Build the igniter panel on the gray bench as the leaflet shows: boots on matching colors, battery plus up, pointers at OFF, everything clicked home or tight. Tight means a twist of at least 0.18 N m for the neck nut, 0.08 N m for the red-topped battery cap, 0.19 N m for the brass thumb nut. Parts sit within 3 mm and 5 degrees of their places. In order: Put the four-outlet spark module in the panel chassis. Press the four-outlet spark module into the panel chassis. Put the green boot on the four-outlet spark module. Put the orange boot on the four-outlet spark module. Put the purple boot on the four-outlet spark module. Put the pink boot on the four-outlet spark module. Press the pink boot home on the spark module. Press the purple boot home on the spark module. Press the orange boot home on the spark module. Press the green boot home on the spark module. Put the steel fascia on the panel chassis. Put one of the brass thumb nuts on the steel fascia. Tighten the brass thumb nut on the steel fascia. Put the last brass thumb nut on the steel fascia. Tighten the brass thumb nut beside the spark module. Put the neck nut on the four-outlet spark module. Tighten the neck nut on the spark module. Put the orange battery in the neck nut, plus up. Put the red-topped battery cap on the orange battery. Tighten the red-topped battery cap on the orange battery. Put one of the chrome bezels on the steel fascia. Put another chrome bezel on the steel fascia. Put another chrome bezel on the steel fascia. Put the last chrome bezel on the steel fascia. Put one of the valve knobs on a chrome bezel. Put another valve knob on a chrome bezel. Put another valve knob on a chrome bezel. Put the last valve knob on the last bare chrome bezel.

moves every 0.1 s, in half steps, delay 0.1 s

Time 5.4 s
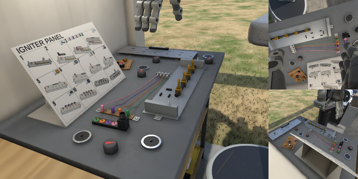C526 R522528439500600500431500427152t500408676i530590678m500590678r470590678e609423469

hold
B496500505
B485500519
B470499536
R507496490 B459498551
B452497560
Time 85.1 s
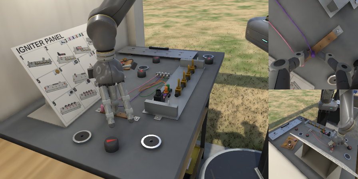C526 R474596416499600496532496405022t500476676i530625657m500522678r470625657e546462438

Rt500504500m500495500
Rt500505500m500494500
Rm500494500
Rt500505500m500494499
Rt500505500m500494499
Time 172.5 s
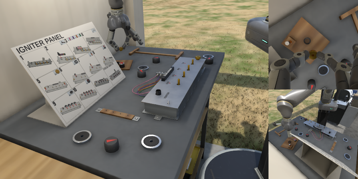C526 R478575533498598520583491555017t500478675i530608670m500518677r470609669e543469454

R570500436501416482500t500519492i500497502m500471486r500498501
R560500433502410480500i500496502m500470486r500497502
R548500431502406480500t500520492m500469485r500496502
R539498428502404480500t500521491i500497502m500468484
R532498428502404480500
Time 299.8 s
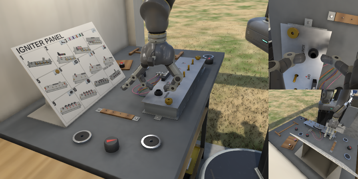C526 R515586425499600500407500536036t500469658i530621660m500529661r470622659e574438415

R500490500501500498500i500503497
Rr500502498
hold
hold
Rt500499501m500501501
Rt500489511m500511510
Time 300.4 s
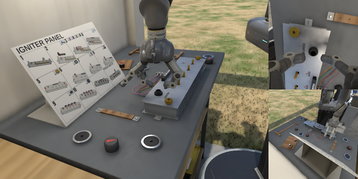C526 R515584426500600500407500536036t500469658i530625657m500529661r470625657e576437415

Rt500468520m500533518
R500498500t500452518m500550516
Rt500452508m500544508
Rt500467500m500527501
Rt500481497m500515498
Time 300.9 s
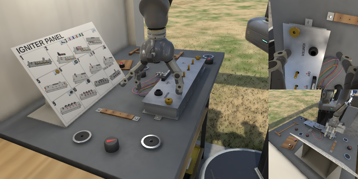C526 R515583425500600500407500536137t500420679i530625657m500580680r470625657e576437415

hold
hold
R500476506500506500500t500506500m500493500
R498454514500514500500t500512500m500488500
R497452530498532501500m500489499
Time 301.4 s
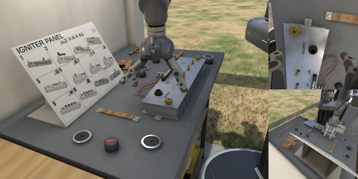C526 R515580426500600500408500539151t500411677i530625657m500586679r470625657e577436415

R493464550498550501500t500509499m500490499
R490478568496570499500t500507499m500489500
R487488582494586500500t500507499m500488500
R487490590494592500500t500507499m500488500
R487490590494592498500t500507500m500488500e474516504
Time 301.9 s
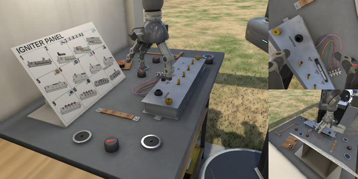C526 R513572444498600496449502586119t500425676i530625657m500567678r470625657e579433419

R487490590493594496500t500507500m500488500e468522503
R488492588493594496500t500508500m500488500e465524506
R487492590493592496500t500509500m500488500e462526509
R487490590493592496500t500510500m500488500
R487490590492592493500t500510500m500488500
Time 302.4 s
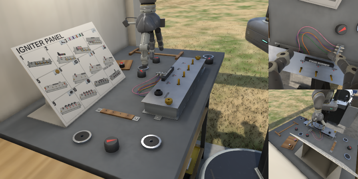C526 R509570468496600491537510593091t500435676i530625657m500550678r470625657e570439421

R485492590492592493500t500510500m500488500
R480492592492592493500t500510500m500488500
R474490592490590491500t500509500m500488500
R464492591490588491500t500511500m500488500
R450494589492582491500t500512500m500495500
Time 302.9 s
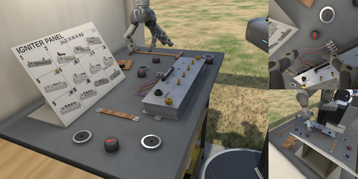C526 R504567494494599486596509528060t500448676i530625657m500532678r470625657e556451428

R432496586492574491500t500512500m500495500
R419496582492566493500t500512500m500497500
R409498571494552494500t500512500
R407500559495538496500t500513500
R411500546496530499500t500504499i500499501m500493498r500499501
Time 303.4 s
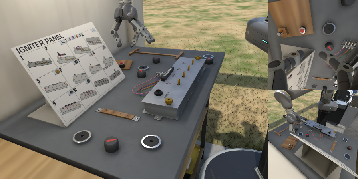C526 R483566516494598482594500466037t500465676i530625657m500525678r470625657e541471446

R419500540498524499500t500502500i500500501m500499500r500499500
R426500536499520502500t500504499m500496499
R436500533499518502500t500514496i500495504m500484494r500495504
R444498527498514501500t500504500i500499500m500502501r500501499
R451500523499512502500i500502498m500506502r500501499
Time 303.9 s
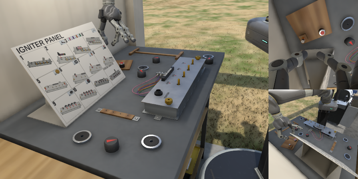C526 R463566526493598481584496446016t500475674i530621661m500515675r470622659e537489467

R463506518499510502500i500503497r500503498
R474510511
R486506506499502504500i500503497
Ri500503497
Ri500503497
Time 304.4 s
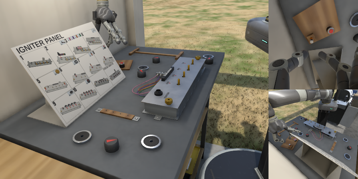C526 R456568530492598481580495440027t500474676i530618663m500524678r470625657e540500483

hold
Ri500505496
hold
R498504499
R498514501i500505496
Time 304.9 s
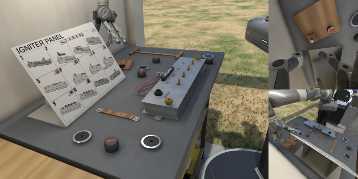C526 R455568529491598481580495440027t500474676i530620661m500524678r470625657e540500483

R497528503499498502500i500504496
R499540502
R500546500i500504496
R498550499i500503497
R500550500
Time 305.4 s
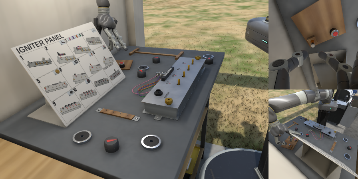C526 R455577530491598480581496441027t500474676i530621660m500524678r470625657e540504483

R500546500
R500536500i500503497
R500526500
R499512502i500503497
Ri500503497
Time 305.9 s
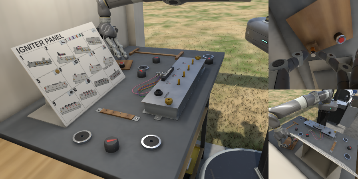C526 R455588530491598480581496441027t500474676i530619662m500524678r470625657e539509484

Ri500503497
Ri500506494
hold
Rt500505500m500495500
hold
Rm500495500
Rt500505500m500495500
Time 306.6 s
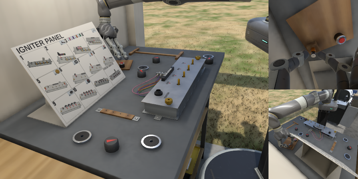C526 R455588530491598480581496441022t500476676i530619662m500521678r470625657e540509484

Rt500505500m500495500
Rm500495500
Rt500505500m500495500
Rt500502499m500495498
Rt500507497i500503498m500488494r500496503
